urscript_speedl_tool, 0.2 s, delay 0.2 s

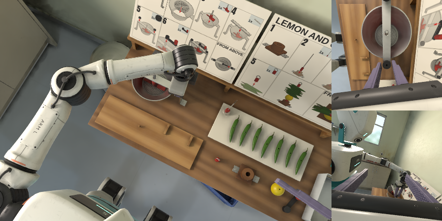R 204 650 -66, -81 7 59, 57 -16 81, 128. L 54 994 305, 0 100 0, 32 0 95, 35. Base. Camera 1915, 0 97 22, 100 0 0

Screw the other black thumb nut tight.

speedl(in_tool([0.000, 0.000, 0.000, 0.00, 0.00, 0.00]), a=5) # right
rq_move(0) # right
speedl(in_tool([0.000, 0.003, 0.000, 0.00, 0.00, 0.00]), a=5) # left
rq_move(255) # left
set_base([0.000, 0.000, 0.00])
